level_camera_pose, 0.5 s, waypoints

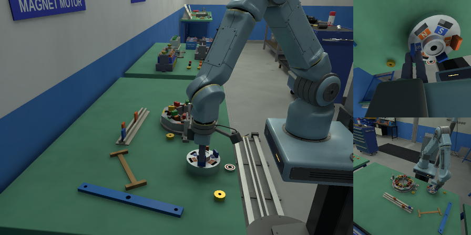R 76 433 649, 0 100 0, 22 0 98, 6. Base. Camera 498, 0 43 90, 100 -1 0
R519608412500600500522500598006 B500500500

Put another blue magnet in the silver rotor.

R519612412500600500522500598000
